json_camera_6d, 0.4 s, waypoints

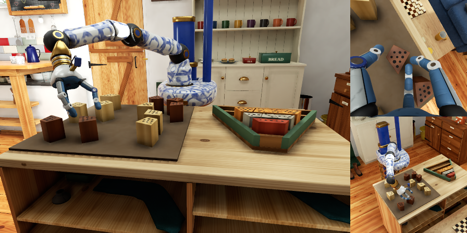R -299 -17 668, 35 91 -24, -90 26 -35, 44, tips 0 -66 147, 10 6 147, -10 6 146. Base. Camera 285, -2 -95 -30
{"arm": {"position": [-0.299, -0.017, 0.668], "rotation": [0.260, -0.337, -0.905, -0.899, 0.258, -0.355], "gripper": 0.044, "thumb": [0.000, -0.066, 0.147], "index": [0.010, 0.006, 0.147], "middle": [-0.010, 0.006, 0.146]}, "base": [0.000, 0.000, 0.000]}

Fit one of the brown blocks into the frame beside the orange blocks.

{"arm": {"position": [-0.296, 0.016, 0.681], "rotation": [0.264, -0.325, -0.908, -0.899, 0.257, -0.354], "gripper": 0.043, "thumb": [0.000, -0.066, 0.147], "index": [0.010, 0.006, 0.146], "middle": [-0.010, 0.006, 0.146]}, "base": [0.000, 0.000, 0.000]}
